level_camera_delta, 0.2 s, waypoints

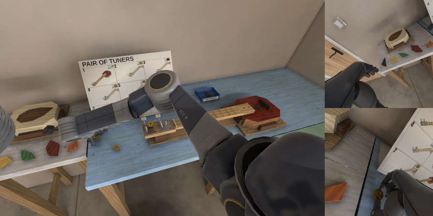R -287 566 403, 0 100 0, -2 0 100, 12, tips 17 28 106, 18 66 107, 6 44 65, -10 41 58, -21 40 53. L -536 304 43, 0 100 0, 53 0 -85, 96, tips 15 12 123, 21 -106 124, 4 -106 125, -13 -107 122, -28 -104 102. Base. Camera 1371, 0 69 73, 100 0 0

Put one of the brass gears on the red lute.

R501426500500500500488t500507498i501493497m500501498r500501499l500501498 L500500500500500500500 B500499500
